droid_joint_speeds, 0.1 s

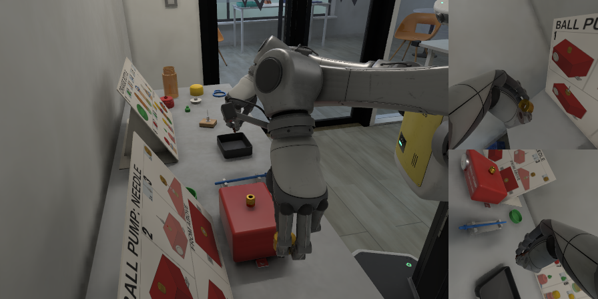R joints 82 49 -58 122 65 -78 31, 614 -30 141, 24 -17 -96, 58 82 -1, 2, tips 17 41 134, 26 57 135, 7 60 135, -11 47 60. L joints 144 91 -134 123 98 -110 146, 471 498 204, 0 0 -100, 26 -97 0, 24, tips 15 -29 134, 26 -69 135, 7 -69 135, -11 -46 60. Torso joints 517. Base. Camera 490 853 546, 16 -86 -48, -99 -17 -3

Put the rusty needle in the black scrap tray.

[-0.23, 0.42, 0.01, 0.13, -0.22, 0.03, -0.12, 1.00, 0.000, 0.000, 0.000, 0.000, 0.000, 0.000, 0.000, 0.000, 0.000, 0.000, 0.000, 0.000, 0.00, 0.00, 0.00, 0.00, -0.01, 0.00, -0.01, 0.91, 0.000, 0.000, 0.000, 0.000, 0.000, 0.000, 0.000, 0.000, 0.000, 0.000, 0.000, 0.000, 0.000, 0.000, 0.000, 0.00]
